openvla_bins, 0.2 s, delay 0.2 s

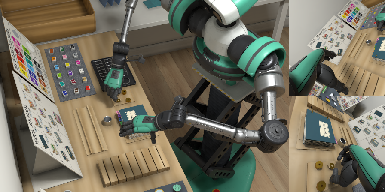R -122 6 2166, -3 74 67, -27 64 -72, 14, tips 17 26 106, 17 68 107, 6 43 74, -10 41 66, -21 39 60. L -20 145 1777, -21 64 74, 93 36 -5, 96, tips 15 12 123, 21 -106 124, 4 -106 125, -13 -107 122, -28 -104 102. Base. Camera 1553, 1 -71 -70

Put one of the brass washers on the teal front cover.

128 132 132 128 128 128 38 128 128 128 128 128 128 128 128 128 128 128 128 128 128 128 128 128 128 128 128 128 255 128 128 128 128 128 128 128 128 128 128 128 128 128 128 128 128 128 128
